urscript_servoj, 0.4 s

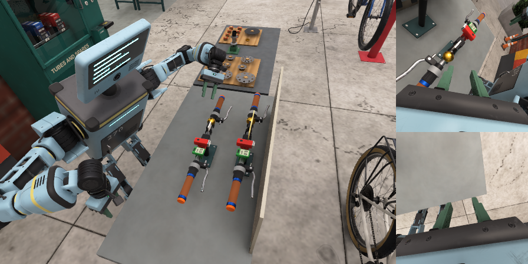R joints 135 63 -90 119 -76 100 38, 428 -301 221, 0 0 -100, 31 -95 1, 46. L joints 147 100 -98 120 -48 80 -14, 365 368 266, 21 -70 -69, -66 -62 43, 40. Torso joints 388. Base. Camera 939 -387 987, -46 52 -72, 79 61 -6
servoj([2.3580, 1.1036, -1.5655, 2.0690, -1.3295, 1.7431, 0.6690]) # right
rq_move(147) # right
servoj([2.5678, 1.7537, -1.7119, 2.0857, -0.8404, 1.3956, -0.2400]) # left
rq_move(163) # left
set_torso([0.388])
set_base([0.000, 0.000, 0.0000])

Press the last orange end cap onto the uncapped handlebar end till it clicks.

halt
